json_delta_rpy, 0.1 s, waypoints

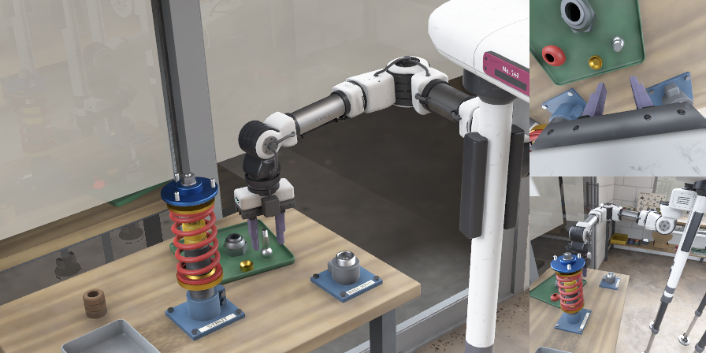R 539 386 79, 0 0 -100, 0 -100 0, 43. Base. Camera -935 875 991, 85 -28 -44, -35 -93 -7

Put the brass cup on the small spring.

{"arm": {"position": {"x": 26.8, "y": 33.2, "z": -15.8}, "rotation": {"roll": -0.1, "pitch": -0.1, "yaw": 0.1}}, "base": {"forward": 0.2, "left": -0.1, "turn_left": 0.0}}
